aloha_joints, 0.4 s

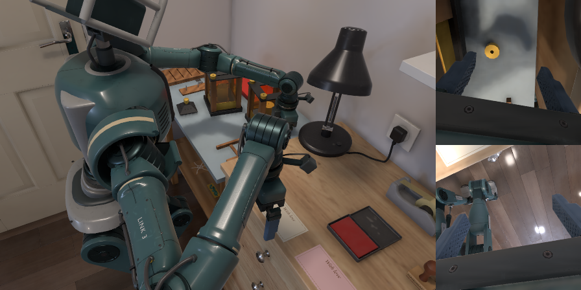R joints 113 91 -87 135 -72 109 -134, 269 -349 1033, 0 -1 -100, 0 -100 1, 110. L joints 75 14 -80 65 74 -90 41, 550 68 840, -1 1 -100, -16 -99 -1, 82. Torso joints 359. Base. Camera 64 -730 1597, 22 71 -67, 95 -30 0
[1.303, 0.242, -1.395, 1.139, 1.292, -1.575, 0.713, 0.75, 1.968, 1.593, -1.518, 2.352, -1.250, 1.898, -2.332, 1.00, 0.359, 0.000, 0.000, 0.000]

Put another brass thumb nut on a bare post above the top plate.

[1.291, 0.239, -1.428, 1.123, 1.296, -1.533, 0.710, 0.75, 1.966, 1.595, -1.520, 2.354, -1.253, 1.895, -2.333, 1.00, 0.360, 0.000, 0.000, 0.000]
